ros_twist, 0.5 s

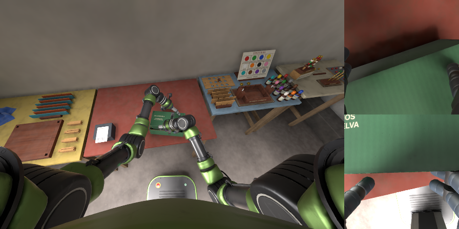R 450 17 117, 22 12 -97, -9 -99 -14, 72, tips 0 -45 145, 12 44 146, -12 44 146. L 614 -2 96, 13 -23 -96, -48 -86 14, 126, tips 0 71 148, 12 -74 147, -12 -75 147. Base. Camera 99 -2 881, 52 -1 -85, -2 -100 0

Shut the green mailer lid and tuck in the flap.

right_twist: {linear: {x: -0.006, y: 0.001, z: -0.028}, angular: {x: 0.00, y: 0.00, z: 0.00}}
right_gripper: {position: 0.072}
right_thumb: {thumb_x: 0.000, thumb_y: 0.000, thumb_z: 0.000}
right_index: {index_x: 0.000, index_y: 0.000, index_z: 0.000}
right_middle: {middle_x: 0.000, middle_y: 0.000, middle_z: 0.000}
left_twist: {linear: {x: 0.000, y: 0.000, z: 0.000}, angular: {x: 0.00, y: 0.00, z: 0.00}}
left_gripper: {position: 0.113}
left_thumb: {thumb_x: 0.000, thumb_y: 0.008, thumb_z: -0.003}
left_index: {index_x: 0.000, index_y: 0.000, index_z: 0.000}
left_middle: {middle_x: 0.000, middle_y: 0.000, middle_z: 0.000}
cmd_vel: {linear: {x: 0.000, y: 0.000}, angular: {z: 0.000}}
